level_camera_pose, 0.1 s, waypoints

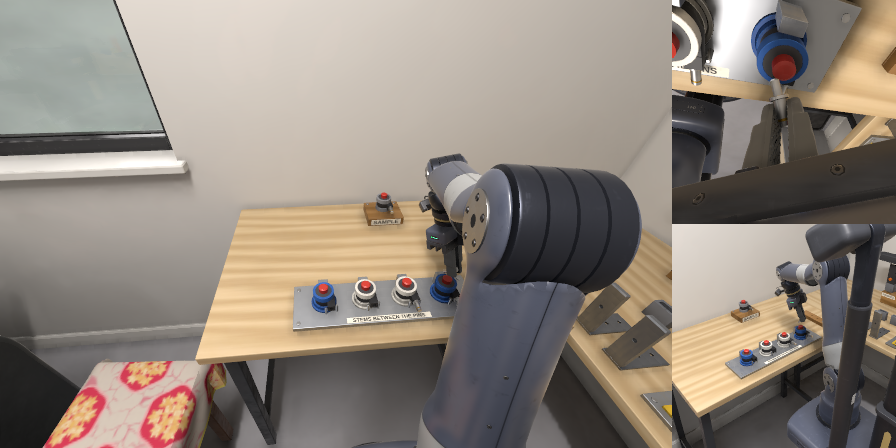R 269 468 428, 22 94 -28, 79 -1 61, 10. Base. Camera 584, 0 62 79, 100 0 0
R567617357522594472579499561010 B500500500

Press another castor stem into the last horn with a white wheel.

R546612347500600499591500541000
